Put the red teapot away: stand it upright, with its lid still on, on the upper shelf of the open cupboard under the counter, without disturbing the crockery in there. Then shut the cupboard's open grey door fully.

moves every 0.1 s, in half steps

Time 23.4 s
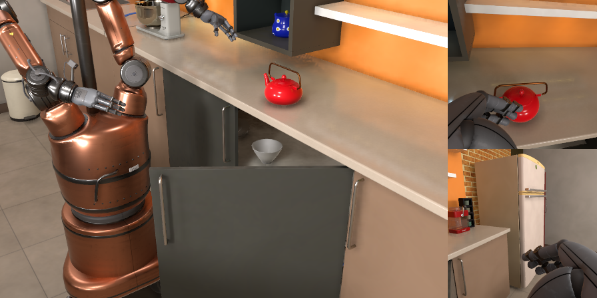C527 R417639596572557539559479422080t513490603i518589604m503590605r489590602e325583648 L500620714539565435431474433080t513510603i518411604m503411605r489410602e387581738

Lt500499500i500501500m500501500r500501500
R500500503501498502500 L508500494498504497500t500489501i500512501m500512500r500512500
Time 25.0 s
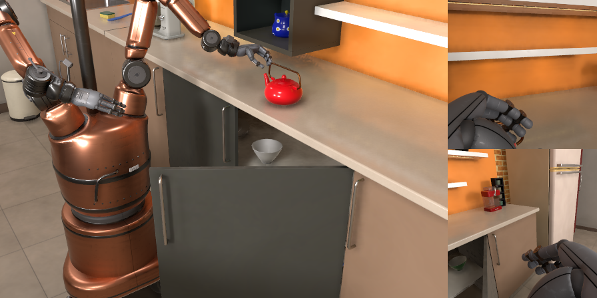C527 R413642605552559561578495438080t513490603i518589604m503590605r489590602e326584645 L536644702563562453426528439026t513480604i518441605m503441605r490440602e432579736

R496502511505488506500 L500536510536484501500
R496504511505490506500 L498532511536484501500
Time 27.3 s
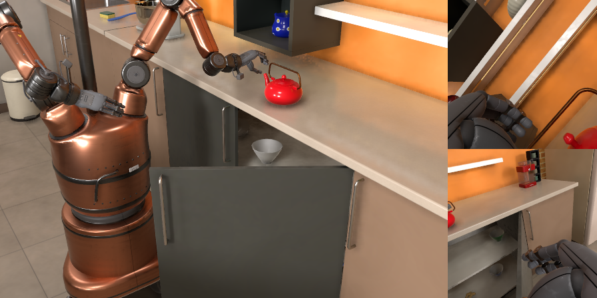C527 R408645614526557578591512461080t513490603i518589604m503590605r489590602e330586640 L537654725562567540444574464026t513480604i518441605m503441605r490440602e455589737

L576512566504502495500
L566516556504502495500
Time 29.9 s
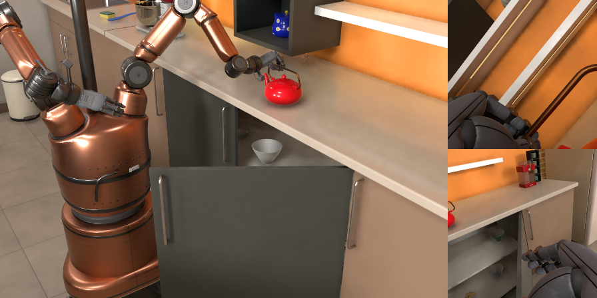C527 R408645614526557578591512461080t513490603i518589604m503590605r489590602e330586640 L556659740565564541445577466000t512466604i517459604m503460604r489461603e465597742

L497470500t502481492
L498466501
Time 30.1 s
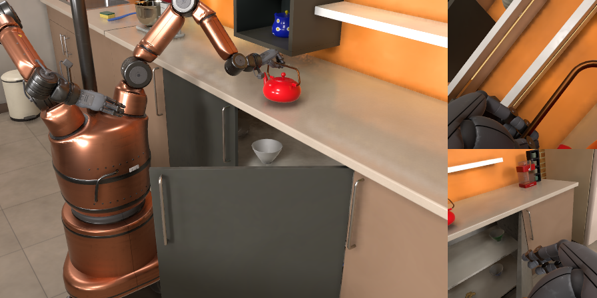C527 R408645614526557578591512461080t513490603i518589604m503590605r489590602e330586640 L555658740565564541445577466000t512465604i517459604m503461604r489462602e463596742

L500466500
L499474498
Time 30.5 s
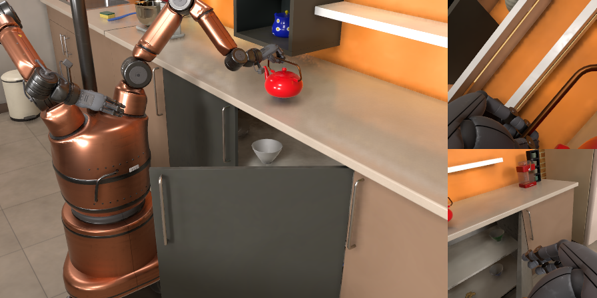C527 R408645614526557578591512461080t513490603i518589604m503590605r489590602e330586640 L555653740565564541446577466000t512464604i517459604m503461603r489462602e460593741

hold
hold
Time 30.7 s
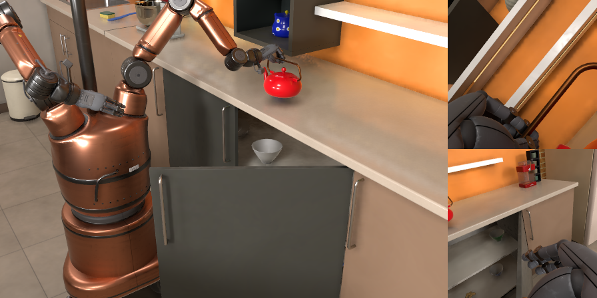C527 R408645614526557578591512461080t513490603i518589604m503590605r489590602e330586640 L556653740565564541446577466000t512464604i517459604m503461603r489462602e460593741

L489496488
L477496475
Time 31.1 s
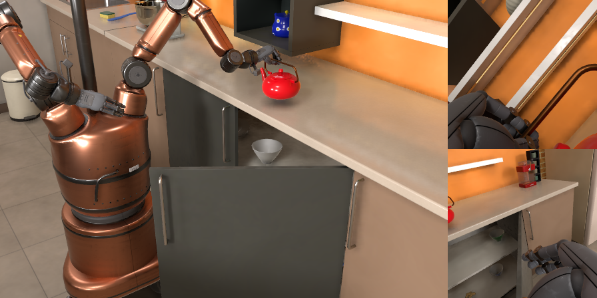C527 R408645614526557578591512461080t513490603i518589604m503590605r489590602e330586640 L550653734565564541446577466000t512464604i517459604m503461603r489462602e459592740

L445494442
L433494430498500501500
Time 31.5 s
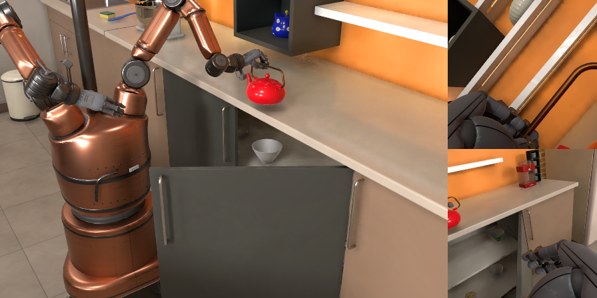C527 R408645614526557578591512461080t513490603i518589604m503590605r489590602e330586640 L536652718565565540445576466000t512464604i517459604m503461603r489462602e457590736

L422494418500502503500
L425498421
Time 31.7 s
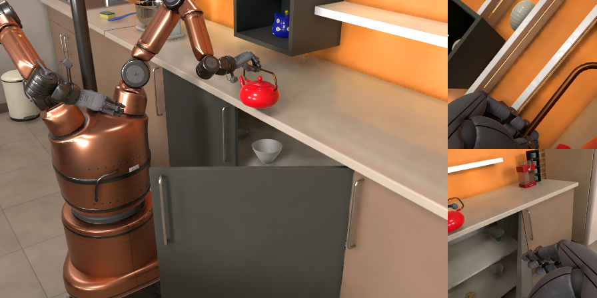C527 R408645614526557578591512461080t513490603i518589604m503590605r489590602e330586640 L528652710565565539444576466000t512464604i517459604m503461603r489462602e457590735

L427510422498500501500
L432524428500500503500
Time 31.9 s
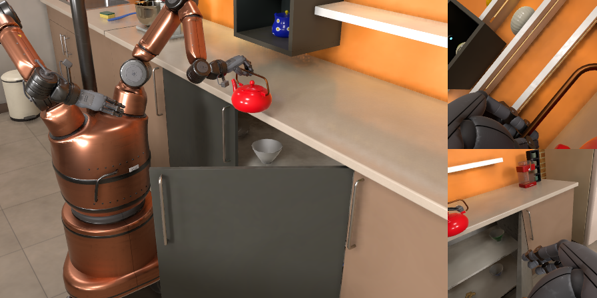C527 R408645614526557578591512461080t513490603i518589604m503590605r489590602e330586640 L520654702564566539444575465000t512464604i517459604m503461603r489462602e460591732

L443540440500502503500
L456554453e545538447
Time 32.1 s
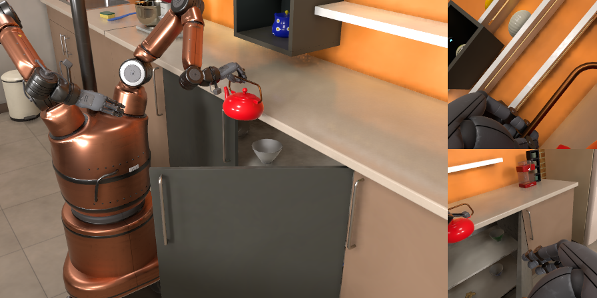C527 R408645613526557578591512461080t513490603i518589604m503590605r489590602e330586640 L516657697564566538443575466000t512464604i517459604m503461603r489462602e465595727

L468574467498500501500e540540433
L478588477498502501500e535544427
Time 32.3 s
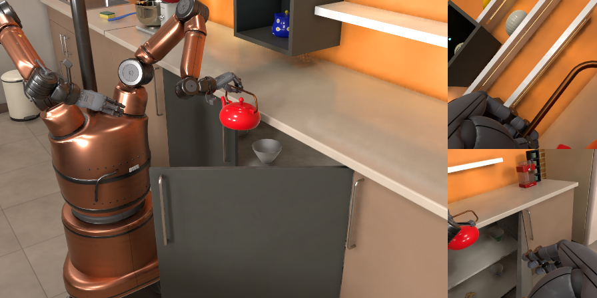C527 R408645614526557578591512461080t513490603i518589604m503590605r489590602e330586640 L512668692564567538443574466000t512464604i517459604m503461603r489462602e470600720

L489600488e533550426
L496606498500502503500e529556424
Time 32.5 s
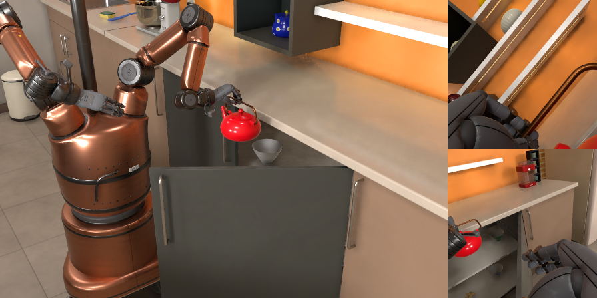C527 R408645614526557578591512461080t513490603i518589604m503590605r489590602e330586640 L511679691564567537442574466000t512464604i517459604m503461603r489462602e474605712

L498608501e525562422
L498606501500502500500e518566420
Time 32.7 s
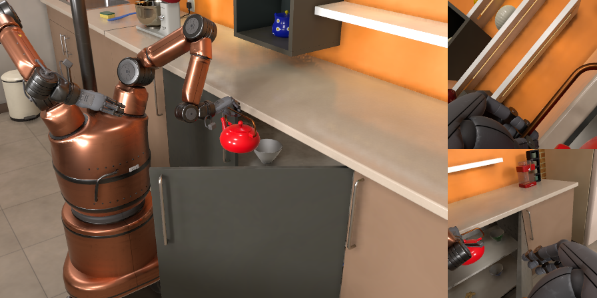C527 R408645614526557578591512461080t513490603i518589604m503590605r489590602e330586640 L511691692564567537442574466000t512464604i517459604m503461603r489462602e477612703

L498608501e508570417
L500608503498502501500e500574416
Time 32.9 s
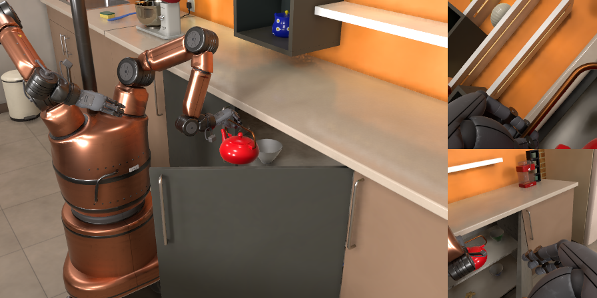C527 R408645613526557578591512460080t513490603i518589604m503590605r489590602e330586640 L511700692565567537442574467000t512464604i517459604m503461603r489462602e478620694

L504606505500502503500e492578419
L508604507500502503500e496584434
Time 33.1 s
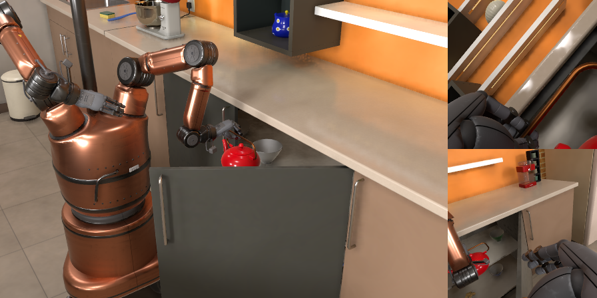C527 R408645613526557578591512461080t513490603i518589604m503590605r489590602e330586640 L512712692564567536441574467000t512464604i517459604m503461603r489462602e477628685

L513604511
L522600516500502500500
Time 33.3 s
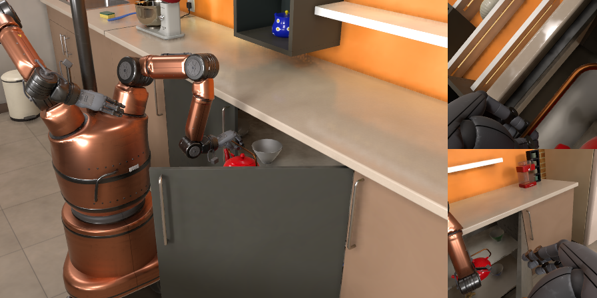C527 R408645613526557578591512461080t513490603i518589604m503590605r489590602e330585640 L514727694564568536441574467000t512464604i517459604m503461603r489462602e478639680

L533594525500502500500
L543584531
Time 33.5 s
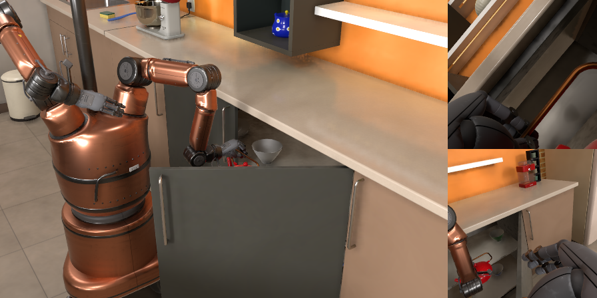C527 R408645613526557578591512461080t513490603i518589604m503590605r489590602e330585640 L518737696565567535441574468000t512464604i517459604m503461603r489462602e480649680

L556572538500502500500
L566560546
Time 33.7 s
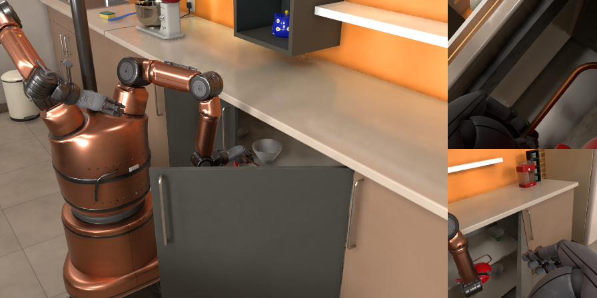C527 R408645613526557578591512461080t513490603i518589604m503590605r489590602e330585640 L525745701565567535441574468000t512464604i517459604m503461603r489462602e481657682

L575546551500502500500
L580536555499502498500
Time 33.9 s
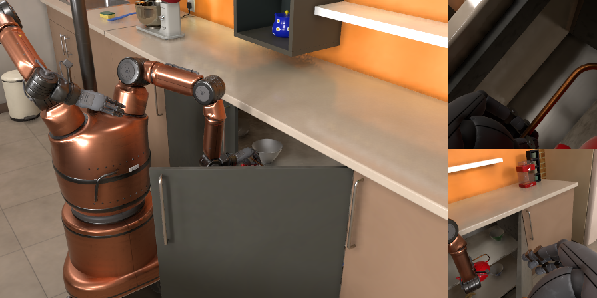C527 R408645614526557578591512461080t513490603i518589604m503590605r489590602e330585640 L533750707566567535441575469000t512464604i517459604m503461603r489462602e483662685

L584528557
L588520559502502499500
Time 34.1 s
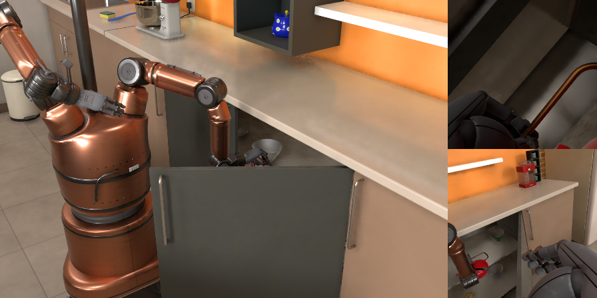C527 R408645614526557578591512461080t513490603i518589604m503590605r489590602e330585640 L540752711566566535442575469000t512464604i517459604m503461603r489462602e485666690

L590516558502502499500
L588514559
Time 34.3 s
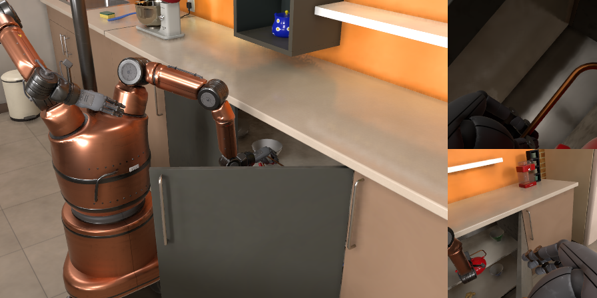C527 R408645614526557578591512461080t513490603i518589604m503590605r489590602e330585640 L550754718567566535442575470000t512464604i517459604m503461603r489462602e487670695

L583516556500500497500
L578518552
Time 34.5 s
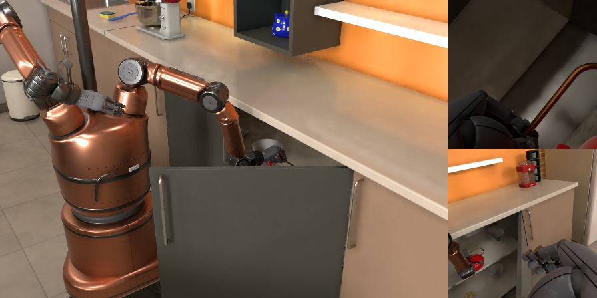C527 R408645614526557578591512461080t513490603i518589604m503590605r489590602e330585640 L559756724567565535443576470000t512464604i517459604m503461603r489462602e488675700

L564522543
L551524535
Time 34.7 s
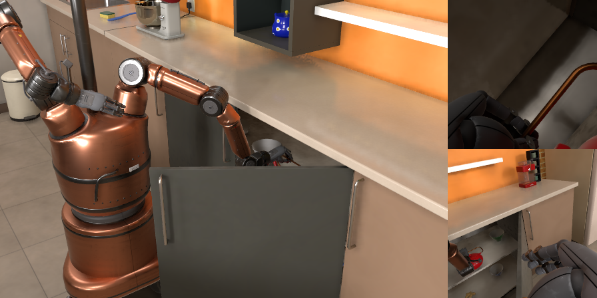C527 R408645614526557578591512461080t513490603i518589604m503590605r489590602e330585640 L568760730568565535443576470000t512464604i517459604m503461603r489462602e487681705

L538522524
L526518518
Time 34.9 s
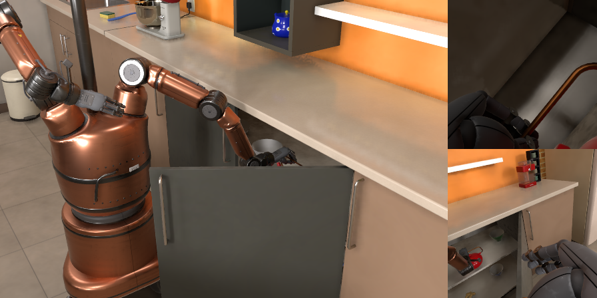C527 R408645614526557578591512461080t513490603i518589604m503590605r489590602e330585640 L572763733568565535443576470000t512464603i517459604m503461603r489462602e486687708

L514514509
L504512502
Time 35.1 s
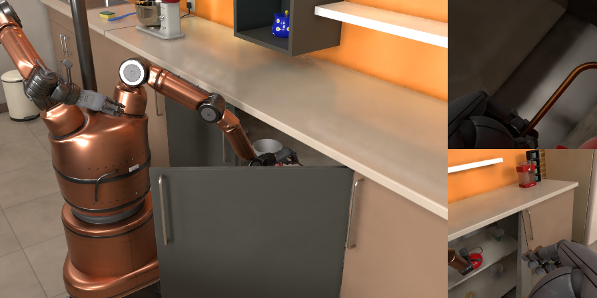C527 R408645614526557578591512461080t513490603i518589604m503590605r489590602e330585640 L573764733568564535443577470000t512463603i517458604m503460604r489462602e485690710

Li499510496m501503499
L497506500500502500500
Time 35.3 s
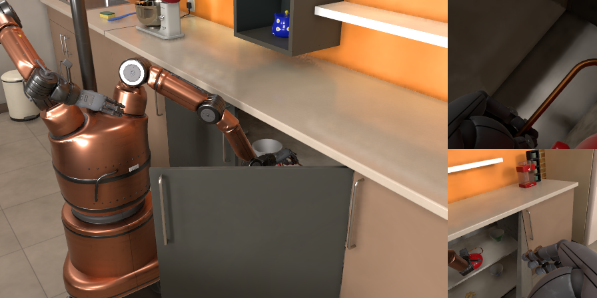C527 R408645614526557578591512461080t513490603i518589604m503590605r489590602e330585640 L573765733568564535443576470000t511462603i517457605m503460604r489462602e484691711

L500504500
hold
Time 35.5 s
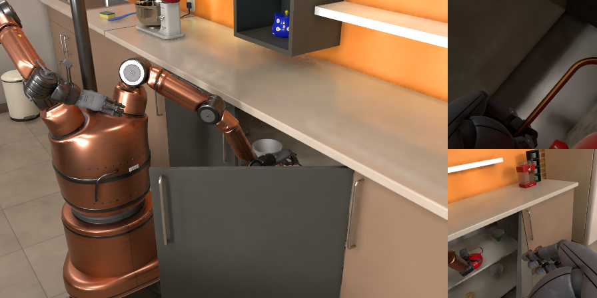C527 R408645614526557578591512461080t513490603i518589604m503590605r489590602e330585640 L573765734568564535443577471000t511462603i516457605m504460604r489462602e484692711

hold
Lr500496500
L497498500t503493496i501506497m500499499r500493500
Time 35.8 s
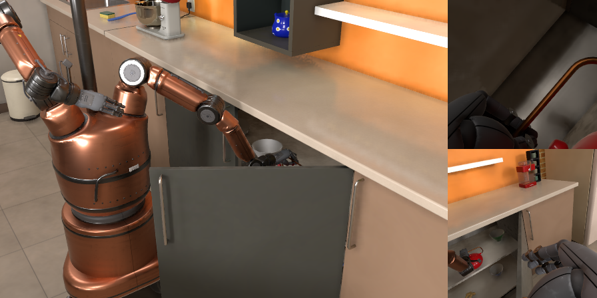C527 R408645614526557578591512461080t513490603i518589604m503590605r489590602e330585640 L573765734568564535443577471000t511462603i516457605m504460604r489460602e484692711

L496496498t502507501i501492501m500492501r499486501
Lt501517501i501484501m500483501r500485501
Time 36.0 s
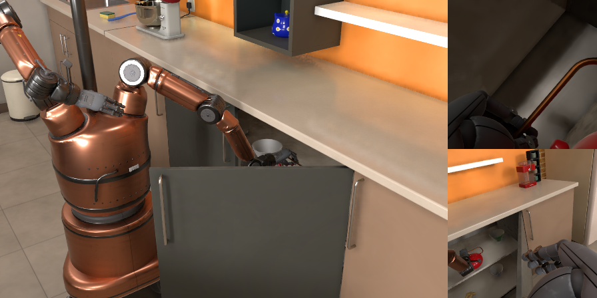C527 R408645614526557578591512461080t513490603i518589604m503590605r489590602e330585640 L573765733568564535443576471000t512463603i517456605m503457604r489455602e485691711

L499496498t500517502i500487501r500485500
L493494498t500513501i500490499m500488500r501492500
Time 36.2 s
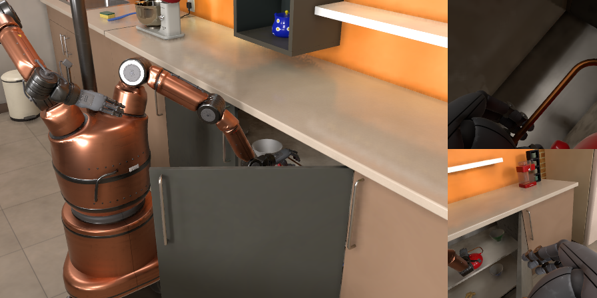C527 R408645614526557578591512461080t513490603i518589604m503590605r489590602e330585640 L573765733568564535443577471020t512477604i517444606m503444605r489443602e485691710

L481484491i500496499m500495500r501495500
L467474482
